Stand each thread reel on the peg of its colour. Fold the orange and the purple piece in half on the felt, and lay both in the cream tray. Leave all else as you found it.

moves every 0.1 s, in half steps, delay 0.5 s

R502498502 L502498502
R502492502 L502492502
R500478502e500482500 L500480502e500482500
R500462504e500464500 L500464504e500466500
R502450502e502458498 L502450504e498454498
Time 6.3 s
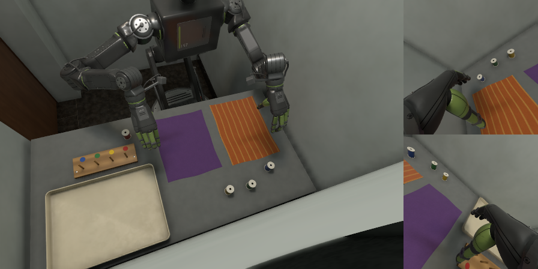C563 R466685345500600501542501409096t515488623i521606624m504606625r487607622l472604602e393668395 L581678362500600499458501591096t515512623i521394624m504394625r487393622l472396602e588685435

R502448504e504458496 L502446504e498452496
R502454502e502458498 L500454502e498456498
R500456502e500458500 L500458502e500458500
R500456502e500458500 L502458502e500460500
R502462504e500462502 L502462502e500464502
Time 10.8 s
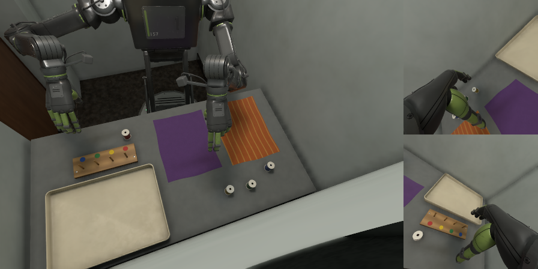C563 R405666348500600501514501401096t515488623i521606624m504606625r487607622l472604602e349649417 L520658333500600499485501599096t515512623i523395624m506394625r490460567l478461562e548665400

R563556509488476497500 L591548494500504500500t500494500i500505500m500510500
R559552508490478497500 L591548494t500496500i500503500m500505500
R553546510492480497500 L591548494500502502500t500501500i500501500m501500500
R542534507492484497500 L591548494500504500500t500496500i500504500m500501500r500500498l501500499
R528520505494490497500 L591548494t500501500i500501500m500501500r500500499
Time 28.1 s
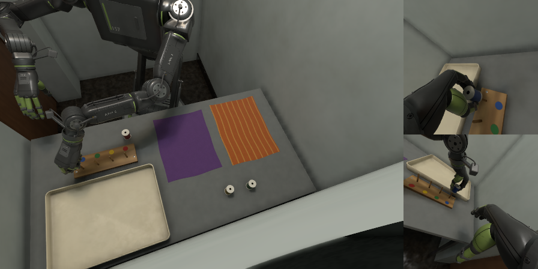C563 R359688371502599486511486402096t515488623i521606624m504606625r487607622l472604602e309660460 L394705318500600500545500590024t515474624i523433625m506437625r490457556l478458551e470668381

L502506502e500498500
L502506502
L502510502
L502498502
hold
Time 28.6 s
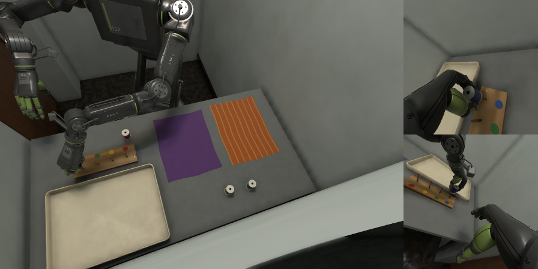C563 R359688371501599486511486402096t515488623i521606624m504606625r487607622l472604602e309661460 L395708317500600500545500590024t515474624i523433625m506437625r490457556l478458551e471668380

hold
hold
hold
hold
L502490502t500491498i499507498m500501500r499499499
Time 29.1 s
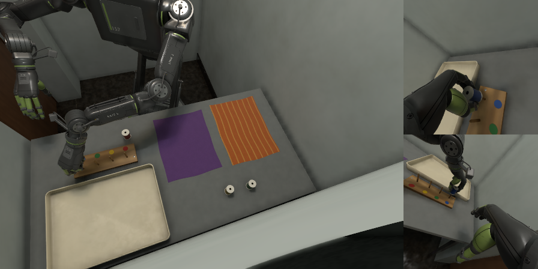C563 R359688371502599486511486402096t515488623i521606624m504606625r487607622l472604602e309661460 L395709318500600500545500590024t515474624i524433625m506437625r490457556l478458551e471668380

L502484502t500493499i500506499
L502484502
L504490502m500501500l501500501
hold
L502496500
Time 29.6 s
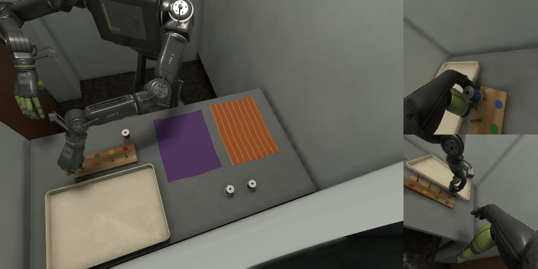C563 R359688371502599486511486402096t515488623i521606624m504606625r487607622l472604602e309661460 L395708318500600500545500590024t515474624i524433625m506437625r490457556l478458551e471668380

hold
hold
hold
L502502502
L500506502
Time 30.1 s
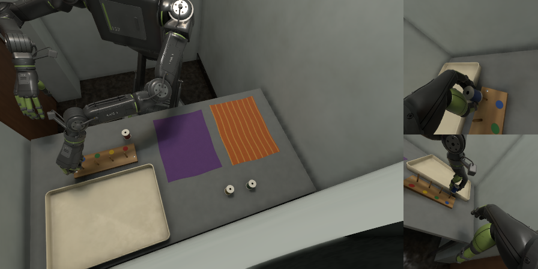C563 R359688371502599486511486402096t515488623i521606624m504606625r487607622l472604602e309661460 L395706318500600500545500590024t514474625i525433626m506437625r489457556l478458551e472667380

L500510502
L502508502
L504508502t502493498i498506498
L504506502
L502506502
L502506502
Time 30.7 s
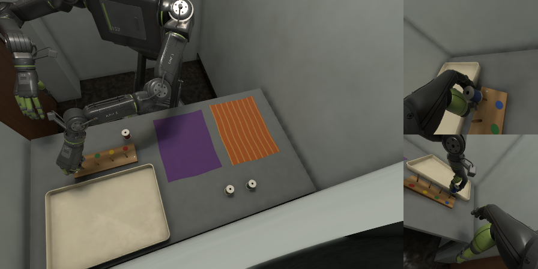C563 R359688371501599486511486402096t515488623i521606624m504606625r487607622l472604602e309661460 L395707317500600500544500590024t514474625i525433626m506437625r489457556l478458551e471667380

hold
L502500500
hold
hold
L502508500
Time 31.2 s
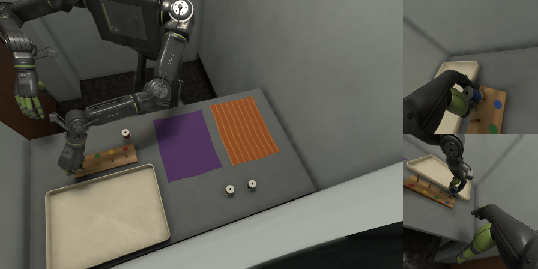C563 R359688371501599486511486402096t515488623i521606624m504606625r487607622l472604602e309661460 L395710318500600500545500590025t515475624i523433625m506437625r489457556l478458551e471668381

L502520502
L504532502e500506502
L504538500t501490498i500506498e502500500
L504536500t501492499i500505499e500498500
L504526500t500494499i500504499e498498500
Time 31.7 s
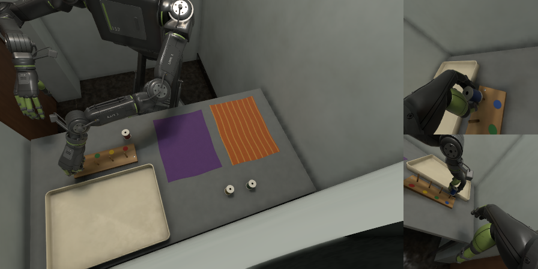C563 R359688371502599486511486402096t515488623i521606624m504606625r487607622l472604602e309661460 L395711318500600500545500590025t515475624i523433625m506437625r489457556l478458551e471668381

Lt500498500i499501500
Lt500501500i499499500m500499500
L502494500t500503500i499497500m500496500
Lt500505500i500495500m500494500
Lt500510500i500489500m500486500r500502503l501502503
